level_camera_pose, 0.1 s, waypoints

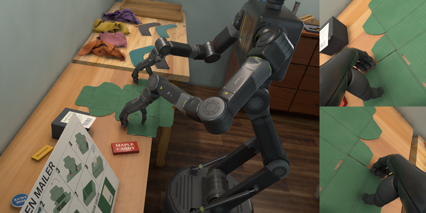R 14 761 1440, 13 99 -1, -99 13 5, 54, tips 15 12 125, 22 81 125, 4 82 125, -12 82 122, -28 84 109. L -6 761 1062, 13 99 -1, 99 -13 -5, 55, tips 15 -12 124, 21 -82 126, 4 -81 125, -12 -82 122, -28 -84 109. Base. Camera 1580, 7 53 84, 99 -13 0
R503690610513599499401513505054t500500500i500500500m500500500r500500500l500500500 L498690515513599499599487495055t500500500i500500500m500500500r500500500l500500500 B500500500

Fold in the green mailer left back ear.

R507690610514599499401514505054i499499500r500501500 L502691516513599499599487495053i499503499
